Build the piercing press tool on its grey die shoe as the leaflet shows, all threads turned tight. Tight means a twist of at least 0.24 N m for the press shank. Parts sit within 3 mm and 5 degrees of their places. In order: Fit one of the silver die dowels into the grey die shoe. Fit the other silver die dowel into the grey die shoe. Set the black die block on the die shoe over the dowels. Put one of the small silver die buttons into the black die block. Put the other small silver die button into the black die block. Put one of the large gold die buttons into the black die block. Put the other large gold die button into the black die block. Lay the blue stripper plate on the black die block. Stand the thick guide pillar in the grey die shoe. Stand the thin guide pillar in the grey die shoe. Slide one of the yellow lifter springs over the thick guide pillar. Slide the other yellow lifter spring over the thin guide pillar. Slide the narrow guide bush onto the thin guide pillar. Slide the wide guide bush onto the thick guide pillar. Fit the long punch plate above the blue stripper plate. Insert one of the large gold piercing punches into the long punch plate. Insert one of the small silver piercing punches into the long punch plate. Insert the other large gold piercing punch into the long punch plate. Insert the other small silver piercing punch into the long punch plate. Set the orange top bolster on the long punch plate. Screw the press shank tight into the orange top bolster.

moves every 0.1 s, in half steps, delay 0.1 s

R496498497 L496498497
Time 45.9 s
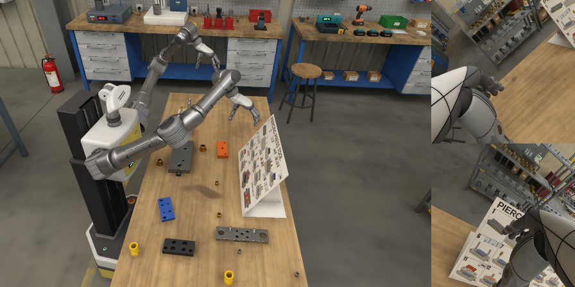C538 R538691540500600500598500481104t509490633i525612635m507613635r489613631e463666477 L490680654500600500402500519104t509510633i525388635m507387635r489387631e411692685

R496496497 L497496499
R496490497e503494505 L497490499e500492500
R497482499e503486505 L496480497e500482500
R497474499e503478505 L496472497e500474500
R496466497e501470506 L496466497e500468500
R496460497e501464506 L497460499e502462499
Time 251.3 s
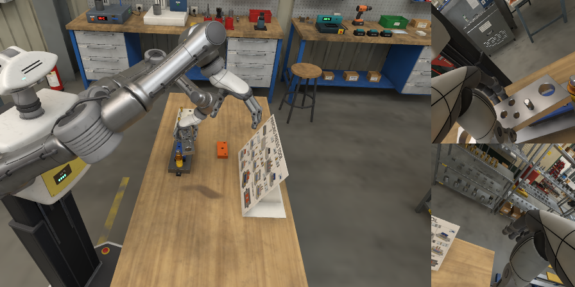C538 R516612426500600500596500473104t509490633i525612635m507613635r489613631e436587370 L468711529501600499599499511050t513483634i526417635m507417635r489453560e426634578

L463500553503520501500t503456486
L475504532501512502500t503457486
L487504515501506502500t503456486
L494498505t503456486
Lt503456486
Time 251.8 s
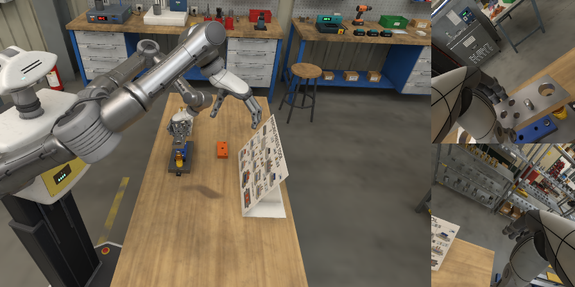C538 R516612426500600500596500473104t509490633i525612635m507613635r489613631e436587370 L462715540500600500600500498050t513483634i526417635m507417635r489453560e422630579

Lt503456486
Lt503456486
Lt502456486
Lt502456486
Lt502456486
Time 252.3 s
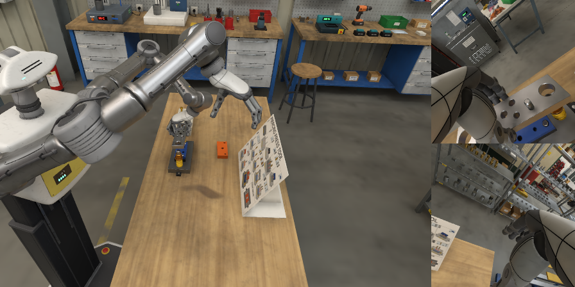C538 R516612426500600500596500473104t509490633i525612635m507613635r489613631e436587369 L462715540500600500600500498050t513483634i526417635m507417635r489453560e422630579

L496488497t502456486
Lt502456486
Lt502456486
Lt502456486
Lt502456486
L496490497502500499500t502456486
L496492497503500501500t502456486
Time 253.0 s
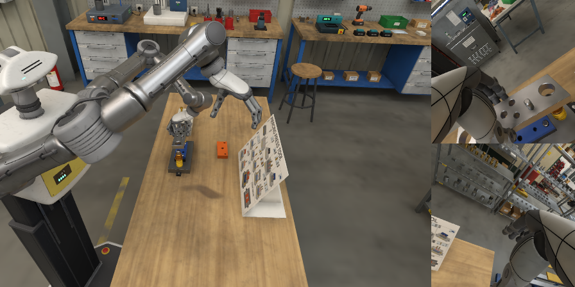C538 R516612426500600500596500473104t509490633i525612635m507613635r489613631e436587370 L462715540500600500600500498050t513483634i526417635m507417635r489453560e422630579

L497496495506500504500t502456486
L497500493509498505500t502456486
L497510493509498505500t502456486m500521493
L496522495506498504500t502456486
L495524498t502456486
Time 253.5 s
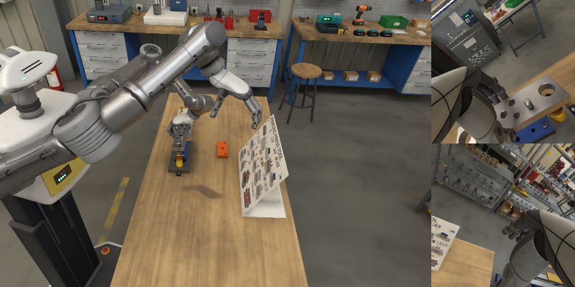C538 R516612426500600500596500473104t509490633i525612635m507613635r489613631e436587370 L462718539496600506600504499050t513483634i526417635m507417635r489453560e425637579

L495520498t502456486
L496516497t502456486
L496518495t502456486
L496516497t502456486
L496510497t502456486
